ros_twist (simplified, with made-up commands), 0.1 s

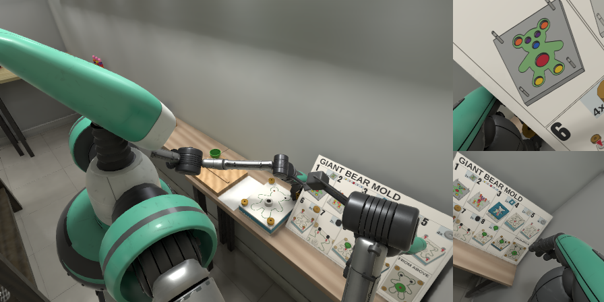R 338 -401 369, 0 0 -100, 100 0 0, 96, tips 15 -12 123, 21 106 124, 4 106 125, -13 107 122, -28 104 102. L 580 -49 68, 0 0 -100, -100 -2 0, 23, tips 14 -28 124, 24 -66 125, 6 -66 125, -10 -40 66, -21 -39 59. Base. Camera -12 -479 810, 42 68 -60, 83 -55 -3

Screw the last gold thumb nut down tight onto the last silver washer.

right_twist: {linear: {x: 0.000, y: 0.000, z: 0.000}, angular: {x: 0.00, y: 0.00, z: 0.00}}
right_gripper: {position: 0.096}
right_thumb: {thumb_x: 0.000, thumb_y: 0.000, thumb_z: 0.000}
right_index: {index_x: 0.000, index_y: 0.000, index_z: 0.000}
right_middle: {middle_x: 0.000, middle_y: 0.000, middle_z: 0.000}
right_ring: {ring_x: 0.000, ring_y: 0.000, ring_z: 0.000}
right_little: {little_x: 0.000, little_y: 0.000, little_z: 0.000}
left_twist: {linear: {x: -0.006, y: -0.003, z: 0.000}, angular: {x: -0.04, y: 0.02, z: -2.01}}
left_gripper: {position: 0.006}
left_thumb: {thumb_x: -0.010, thumb_y: 0.038, thumb_z: 0.011}
left_index: {index_x: 0.005, index_y: -0.018, index_z: 0.001}
left_middle: {middle_x: 0.000, middle_y: 0.000, middle_z: 0.000}
left_ring: {ring_x: 0.000, ring_y: 0.000, ring_z: 0.000}
left_little: {little_x: 0.008, little_y: 0.000, little_z: -0.013}
cmd_vel: {linear: {x: 0.000, y: 0.000}, angular: {z: 0.00}}
